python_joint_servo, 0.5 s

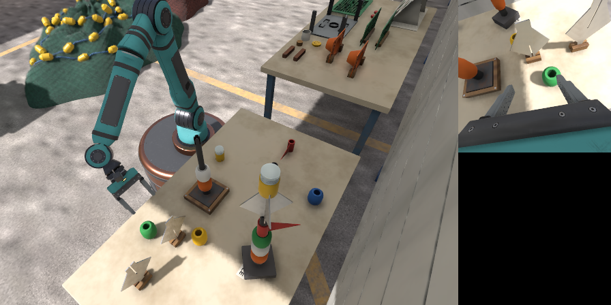R joints 101 6 120 55 55 71, 87 -639 135, 63 -30 -72, -43 -90 0, 86. Camera 529 -1069 981, -15 64 -75, 98 19 -4
arm.servo_j([1.766, 0.112, 2.092, 0.954, 0.968, 1.243])
arm.gripper.move(0.086)

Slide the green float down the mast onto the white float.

arm.servo_j([1.787, 0.195, 2.069, 1.007, 0.900, 1.210])
